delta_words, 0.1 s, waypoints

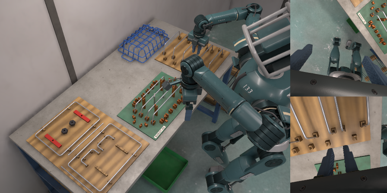R 271 1130 1291, -2 100 1, 80 2 -60, 21. L 135 861 676, 0 100 0, 3 0 100, 110. Base. Camera 1290, -2 77 64, 100 3 0

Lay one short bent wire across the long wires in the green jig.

R right 123 down 10 away 38 tipaway 1 cw 1 tipleft 1 L right 0 B500500500
